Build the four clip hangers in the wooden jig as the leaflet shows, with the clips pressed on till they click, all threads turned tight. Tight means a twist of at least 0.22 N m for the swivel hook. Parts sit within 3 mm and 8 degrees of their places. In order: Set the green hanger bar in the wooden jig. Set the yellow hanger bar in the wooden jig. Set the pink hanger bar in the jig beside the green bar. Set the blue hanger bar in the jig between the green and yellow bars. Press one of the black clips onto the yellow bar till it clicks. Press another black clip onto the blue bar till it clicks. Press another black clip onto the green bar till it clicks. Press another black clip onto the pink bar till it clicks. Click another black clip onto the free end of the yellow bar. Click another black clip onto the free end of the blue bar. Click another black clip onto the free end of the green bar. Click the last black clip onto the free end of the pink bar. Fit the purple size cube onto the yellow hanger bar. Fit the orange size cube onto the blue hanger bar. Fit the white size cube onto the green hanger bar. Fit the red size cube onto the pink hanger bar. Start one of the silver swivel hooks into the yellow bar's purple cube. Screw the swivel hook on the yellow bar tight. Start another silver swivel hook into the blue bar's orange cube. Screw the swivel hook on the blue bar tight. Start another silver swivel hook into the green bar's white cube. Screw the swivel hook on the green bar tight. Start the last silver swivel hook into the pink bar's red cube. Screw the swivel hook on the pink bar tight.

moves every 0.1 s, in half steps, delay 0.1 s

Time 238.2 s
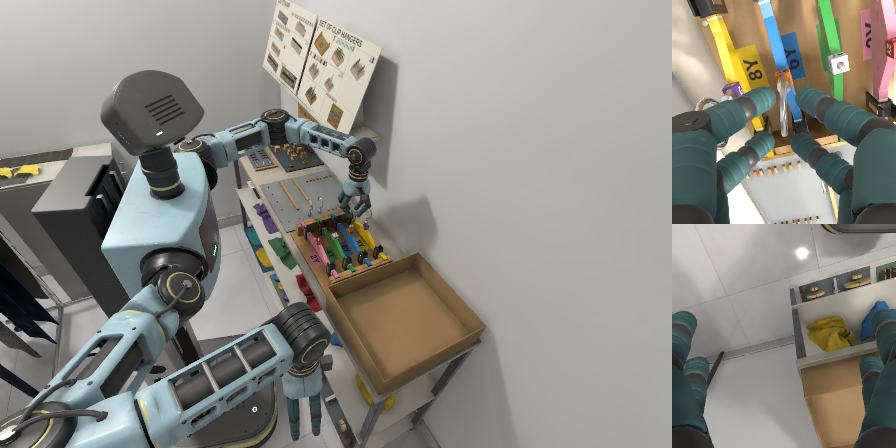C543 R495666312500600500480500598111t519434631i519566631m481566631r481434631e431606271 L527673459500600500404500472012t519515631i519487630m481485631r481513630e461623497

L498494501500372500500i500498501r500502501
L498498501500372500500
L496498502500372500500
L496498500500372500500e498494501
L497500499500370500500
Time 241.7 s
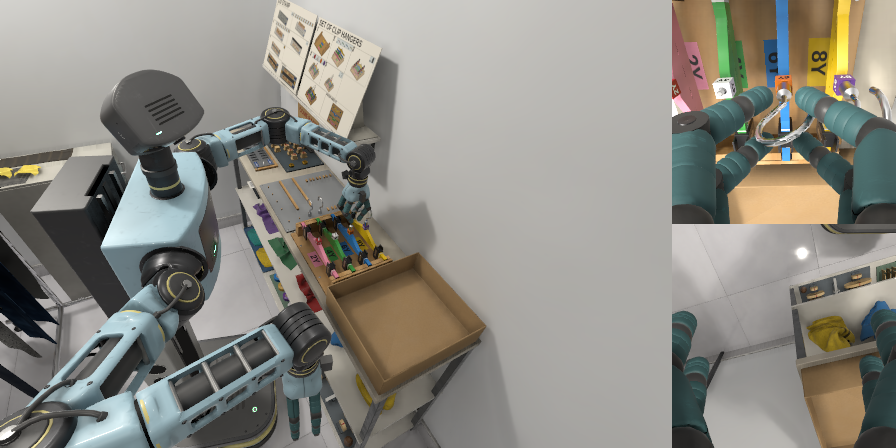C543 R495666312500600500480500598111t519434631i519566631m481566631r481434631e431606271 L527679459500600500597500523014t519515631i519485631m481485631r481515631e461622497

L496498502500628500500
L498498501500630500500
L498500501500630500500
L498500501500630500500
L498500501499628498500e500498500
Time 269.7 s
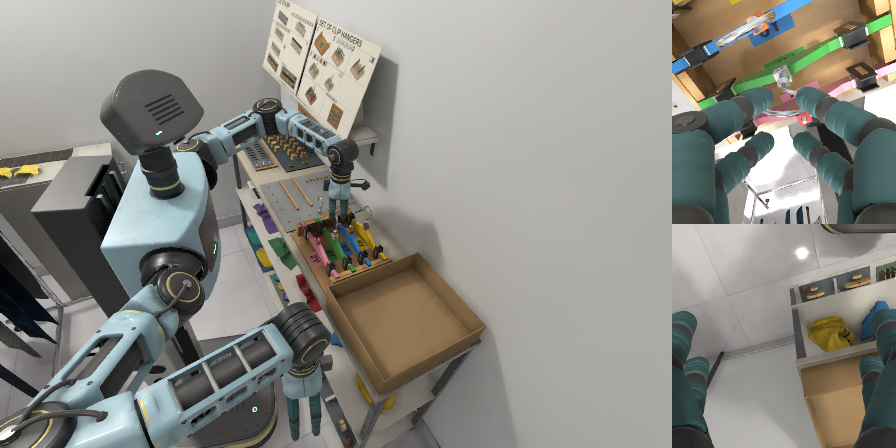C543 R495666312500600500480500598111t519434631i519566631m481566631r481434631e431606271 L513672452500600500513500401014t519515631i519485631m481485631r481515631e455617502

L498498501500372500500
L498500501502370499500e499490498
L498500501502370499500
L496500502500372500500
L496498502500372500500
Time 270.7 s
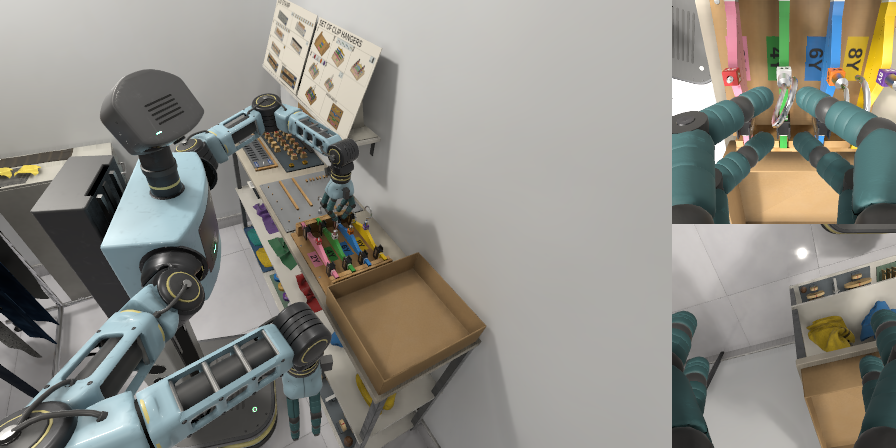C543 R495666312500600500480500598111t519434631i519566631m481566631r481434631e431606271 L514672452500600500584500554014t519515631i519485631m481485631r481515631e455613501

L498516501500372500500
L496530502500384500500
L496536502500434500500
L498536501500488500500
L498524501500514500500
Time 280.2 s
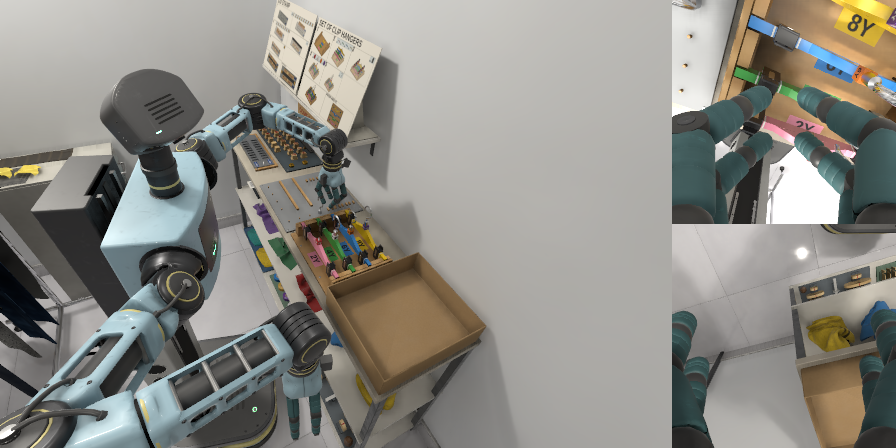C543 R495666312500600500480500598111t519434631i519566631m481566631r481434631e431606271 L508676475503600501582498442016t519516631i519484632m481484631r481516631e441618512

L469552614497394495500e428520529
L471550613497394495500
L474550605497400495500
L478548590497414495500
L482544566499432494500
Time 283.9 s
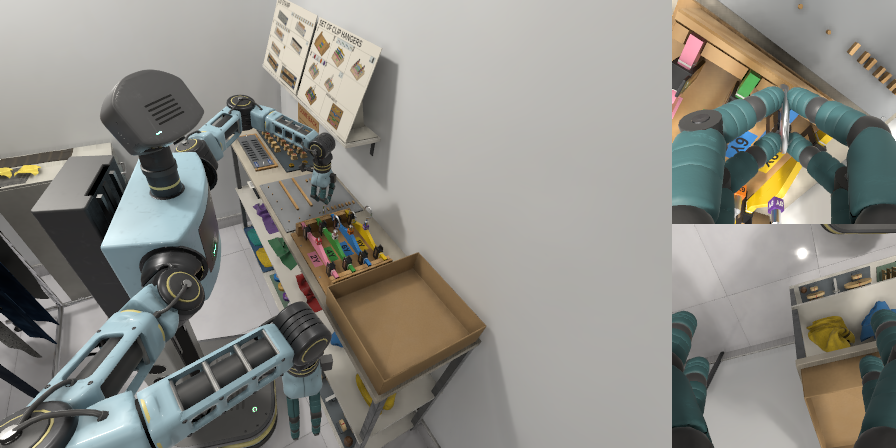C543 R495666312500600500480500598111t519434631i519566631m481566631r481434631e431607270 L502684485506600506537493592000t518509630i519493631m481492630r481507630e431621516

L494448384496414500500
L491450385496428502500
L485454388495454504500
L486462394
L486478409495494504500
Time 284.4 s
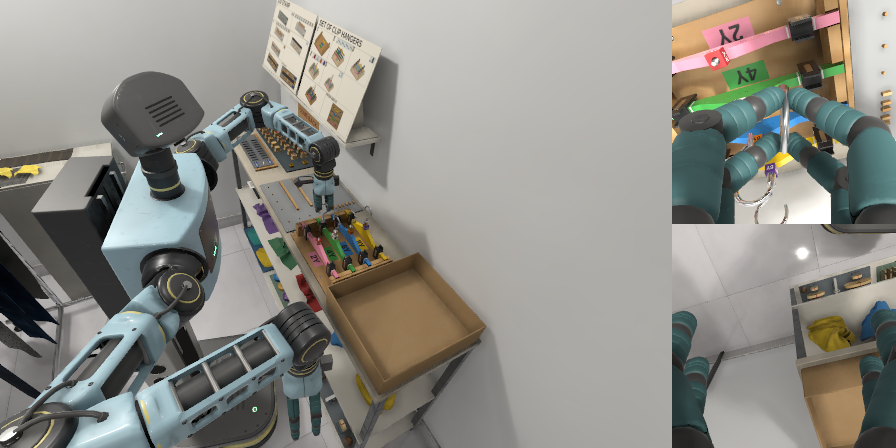C543 R495666312500600500480500598111t519434631i519566631m481566631r481434631e431607270 L501672457501600506476495597000t518509630i519493631m481492630r481507630e448613506

L489498430
L494516459
L496526482t500491496i500515492m500513494r500486493
L497522497t500493497i500513494m500510496r500489495
hold
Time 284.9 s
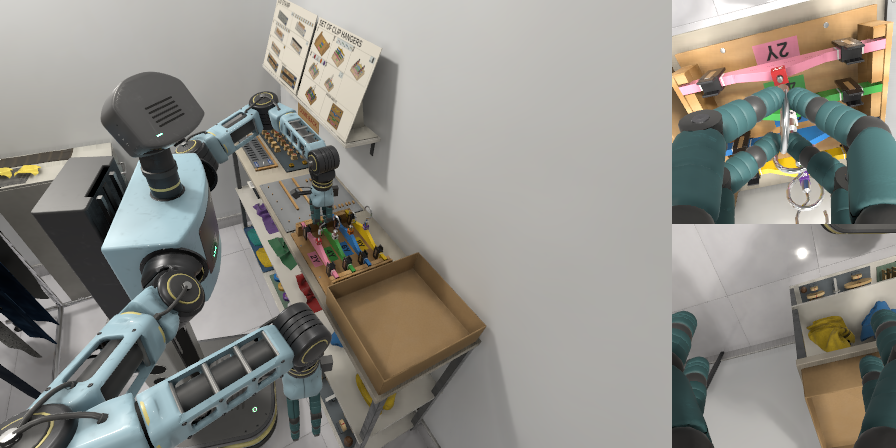C543 R495666312500600500480500598111t519434631i519566631m481566631r481434631e431607271 L500673445499600505475495597000t518509630i519493631m481492630r481507630e453613502

L498502501m500511495
hold
hold
L498504501496500502500
L498508501494498505500
L498510501
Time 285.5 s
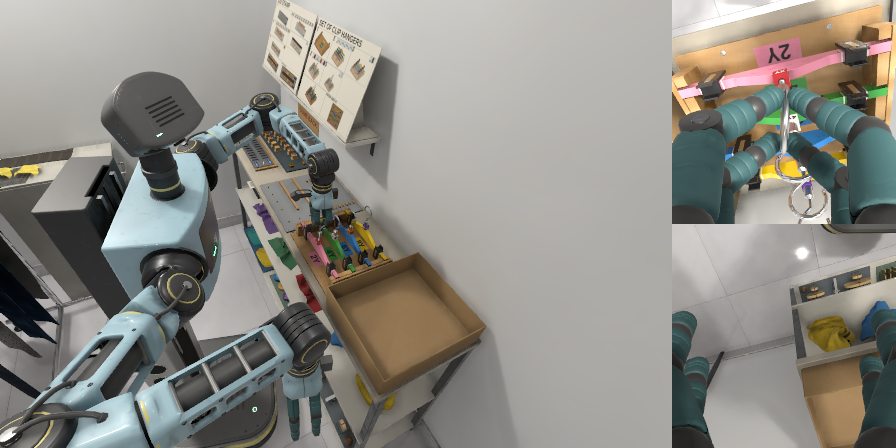C543 R495666312500600500480500598111t519434631i519566631m481566631r481434631e431607271 L500675444499600504475496597000t518509630i519493631m481491630r481507630e453613502

L496510502
L496510500
L497508499
L498504501
hold
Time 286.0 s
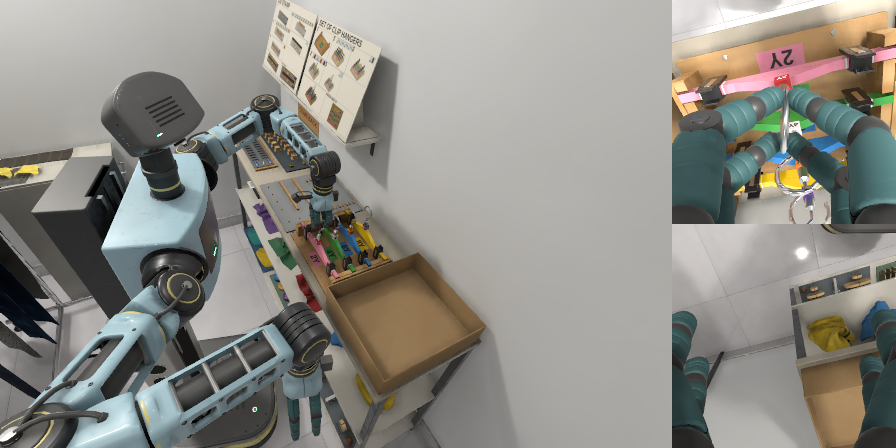C543 R495666312500600500480500598111t519434631i519566631m481566631r481434631e431607271 L500677444497600501475498597000t518509630i519493631m481491630r481507630e453615503

hold
hold
L498502501497546499500e502498499
L498504501496592500500
L498504501496626500500t501492496i500514493m500512494r500488494
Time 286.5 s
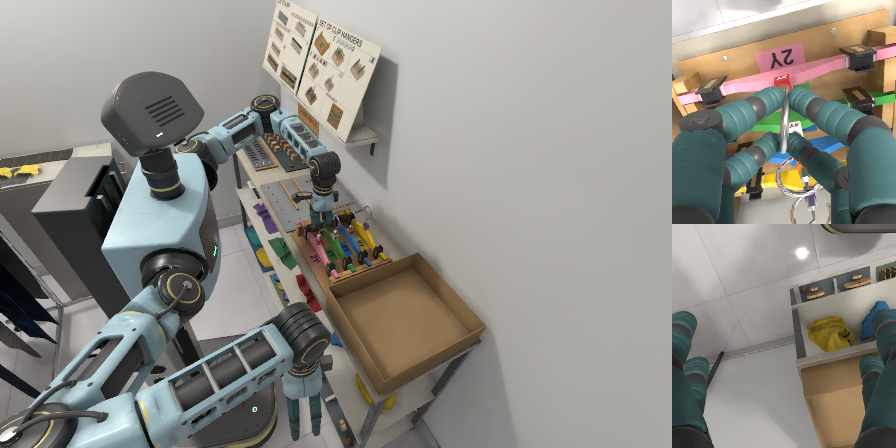C543 R495666312500600500480500598111t519434631i519566631m481566631r481434631e431606270 L500677444497600501489499599000t518509630i519493631m481491630r481507630e453615503

L496504502497632499500t501490496i500516492m500514493r500486493
L498502501497634499500t501489495i500517490m500515492r500484491
L500500500497634499500t500489495i500518490m500516492r500483491e499506503
L500500500497636499500
L498500501497636499500
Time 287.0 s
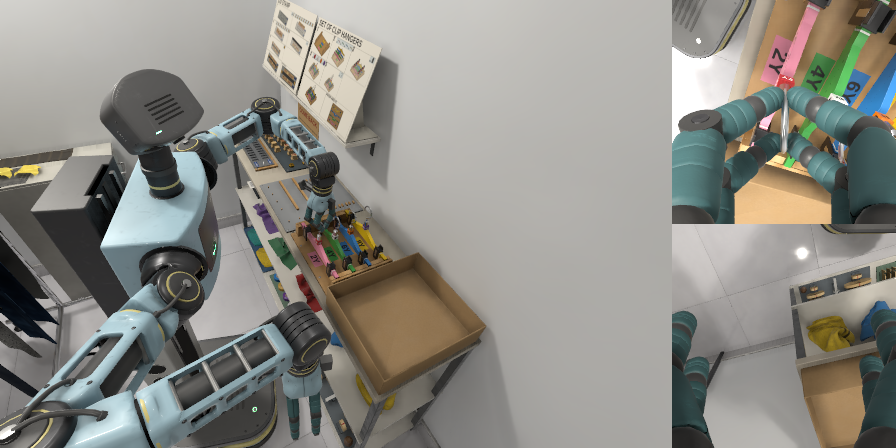C543 R495666312500600500480500598111t519434631i519566631m481566631r481434631e431606271 L500678445498600501573501568000t519509630i519493631m481492630r481507630e453617504

L498500501497636499500
L498500501499634498500e500504500
L500500500499634498500
L497500499499634498500
L497500499498634501500
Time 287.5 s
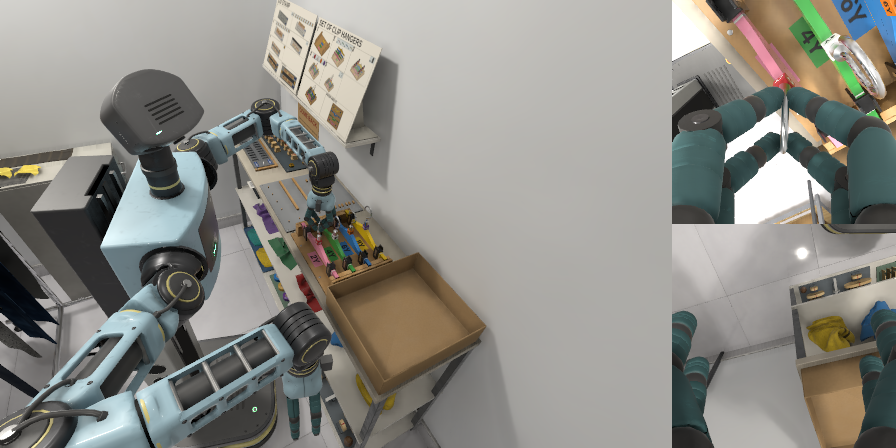C543 R495666312500600500480500598111t519434631i519566631m481566631r481434631e431606271 L500678445500600501596500470000t519509630i519493631m481492630r481507630e453618504

L497500499498634501500
L498500501500636500500e500502500
L498500501499636498500
L498500501500634500500
L498500501498634501500
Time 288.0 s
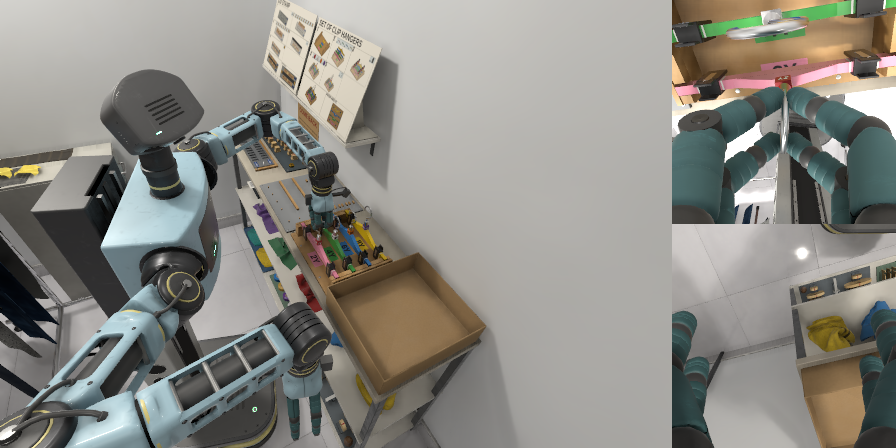C543 R495666312500600500480500598111t519434631i519566631m481566631r481434631e431606270 L500678445500600500511500401000t519508630i519493631m481492630r481507630e453620505

L498500501500634500500
L498500501500636500500e502504499
L496500502500634500500
L496500502500634500500
L496500502500634500500
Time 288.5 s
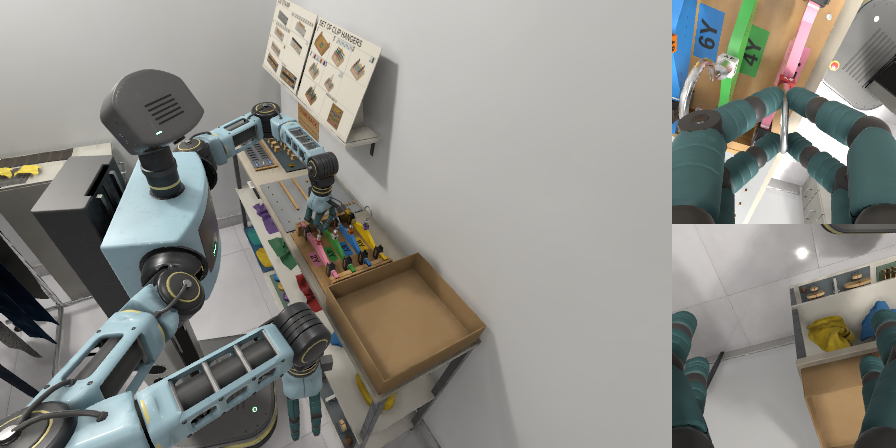C543 R495666312500600500480500598111t519434631i519566631m481566631r481434631e431606270 L500678444500600500426500433000t519508630i519493631m481492630r481507630e453621505

L498500501500636500500e500500500
L498500501501636502500
L498498501501626502500t500492497i500514493m500512495r500487494
L498494501500580500500t500497499i500505498m500504498r500495498
L499486503500528500500t500501500i500499500m500499500r500501500
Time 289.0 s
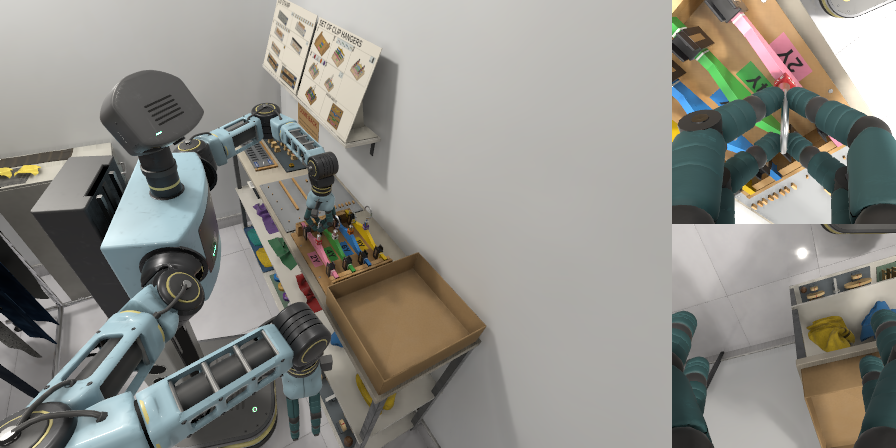C543 R495666312500600500480500598111t519434631i519566631m481566631r481434631e431606270 L500678445500600500404500530000t519509630i519493631m481492630r481507630e453622505

L498478501500490500500t500503500i500497500m500497500r500503500
L498472501500470500500t500504500i500496500m500496500r500504500
L498470501502438499500
L498472501502404499500t500501500i500497500r500503500
L498480501500380500500t500501500i500497500m500498500r500503500e499482498
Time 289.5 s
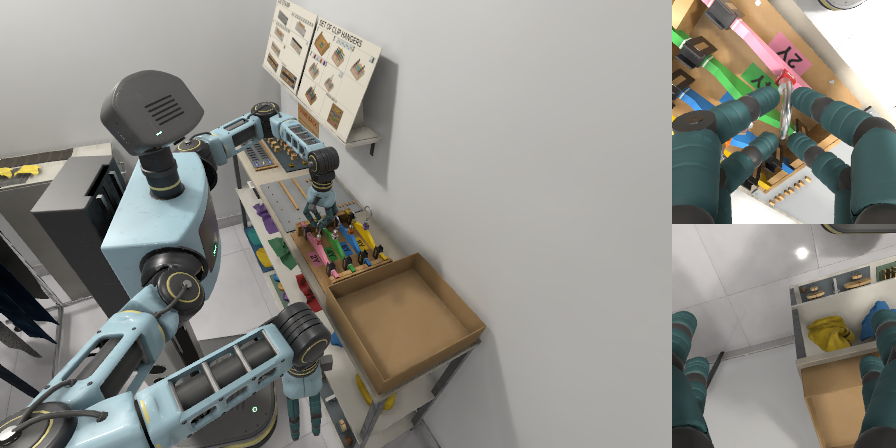C543 R495666312500600500480500598111t519434631i519566631m481566631r481434631e431606270 L500674445500600500404500526008t519513630i519489631m481488631r481511631e453621505

L498488501500370500500t500501500i500497500
L496496502500366500500t500502500m500498500r500502500
L496500502500366500500
L498500501499366498500r500501500
L498498501499366498500e497488499
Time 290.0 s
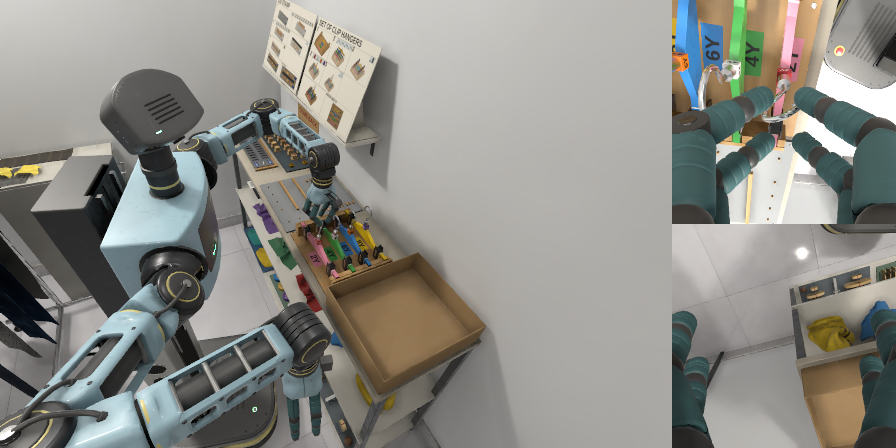C543 R495666312500600500480500598111t519434631i519566631m481566631r481434631e431606271 L500671445499600500432500426013t519515630i519485631m481485631r481514631e453618504

L498498501500366500500
L496498502500366500500
L498500501500366500500
L498500501500366500500e499490498
L498500501500366500500
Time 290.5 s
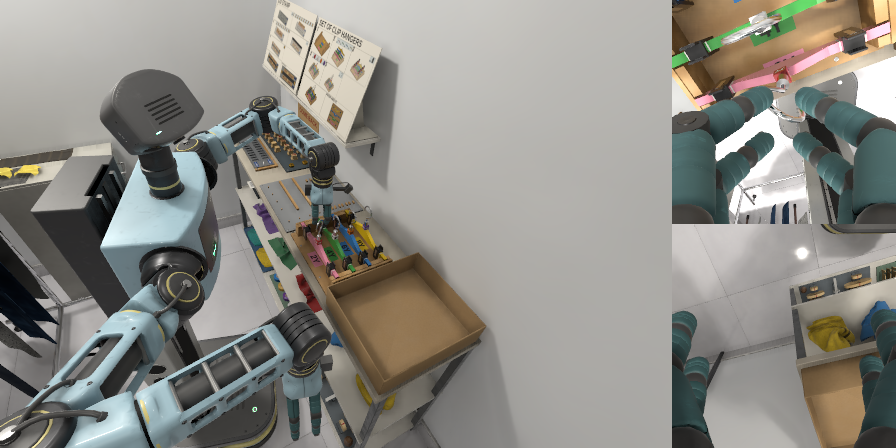C543 R495666312500600500480500598111t519434631i519566631m481566631r481434631e431606270 L500671445500600500530500405014t519515630i519485631m481485631r481515631e452616504

L496500502500366500500
L496498502500366500500
L498498501500366500500e500486496
L498498501500366500500
L498500501500366500500
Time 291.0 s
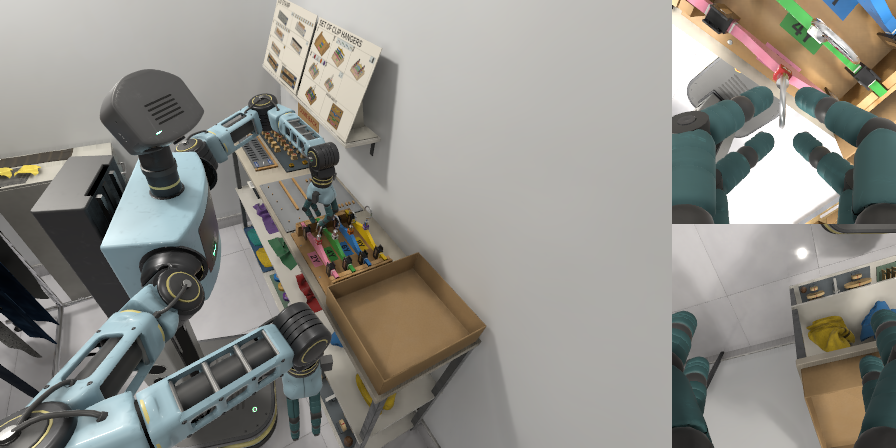C543 R495666312500600500480500598111t519434631i519566631m481566631r481434631e431606270 L500671445500600500595500468014t519515630i519485631m481485631r481515631e452614504

L498500501500366500500
L498504501501366502500e502488495
L498516501500370500500
L498530501500384500500
L496536502500434500500
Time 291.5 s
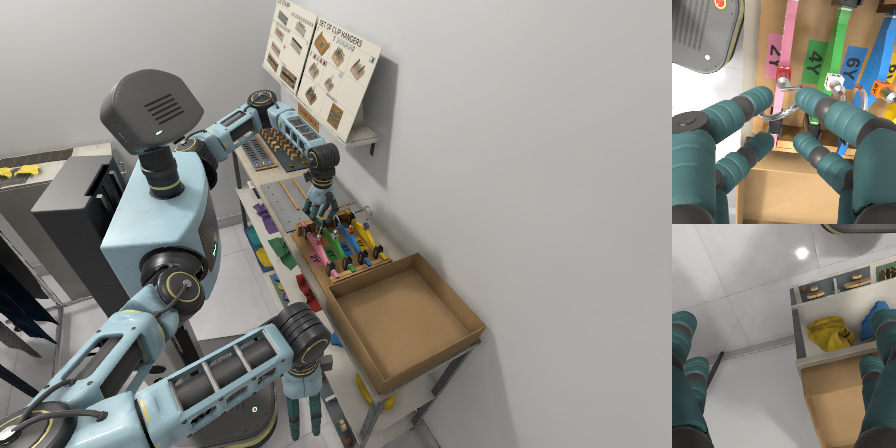C543 R495666312500600500480500598111t519434631i519566631m481566631r481434631e431606270 L500672445500600500575500566014t519515630i519485631m481485631r481515631e452612503

L496536502500488500500
L496524502500514500500
hold
hold
hold
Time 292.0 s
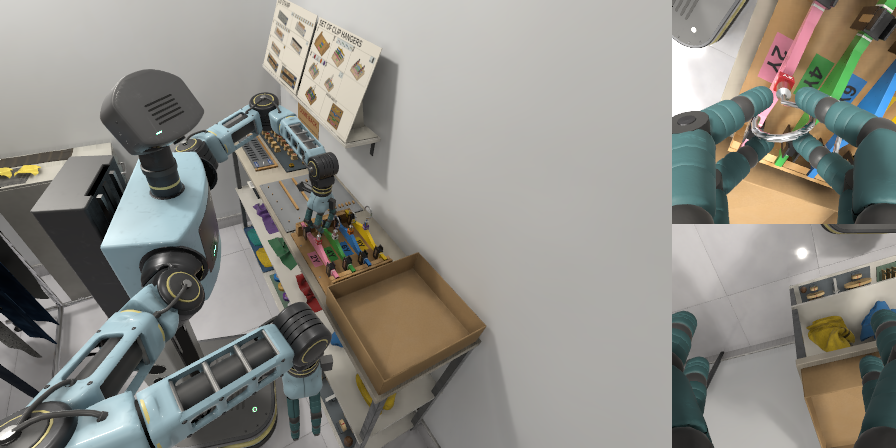C543 R495666312500600500480500598111t519434631i519566631m481566631r481434631e431606270 L500679445500600500559500581014t519515630i519485631m481485631r481515631e452614504

L498500501500546500500
L498500501500592500500
L498500501500624500500e502504499
L498498501500632500500t500500501
L498498501500634500500m500500501
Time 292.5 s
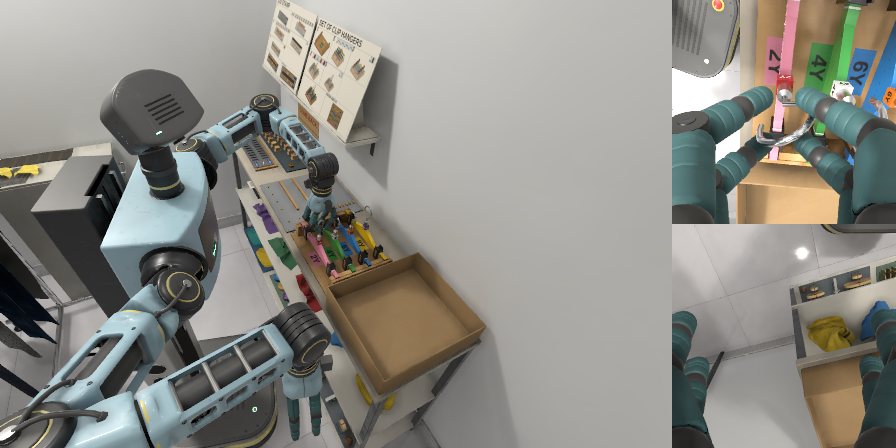C543 R495666312500600500480500598111t519434631i519566631m481566631r481434631e431606270 L500679445500600500588500547014t519515630i519485631m481485631r481515631e452615504

L498498501500634500500
L498500501500632500500
L498500501498632501500t500501500e499504503
L498500501498634501500
L498500501500634500500
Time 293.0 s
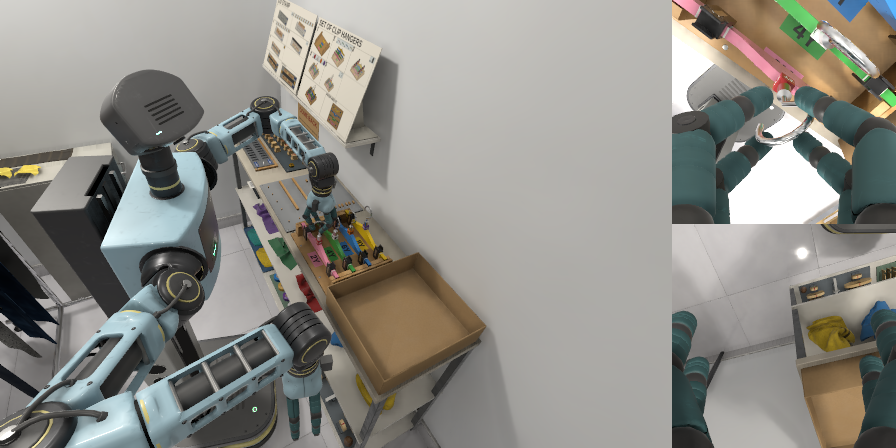C543 R495666312500600500480500598111t519434631i519566631m481566631r481434631e431606270 L500679445499600500580501440013t519515631i519485631m481485631r481515631e453617504

L497500499499634498500
L498500501499632498500
L498500501500632500500e502504499
L498500501500634500500m500500499
L498498501500634500500
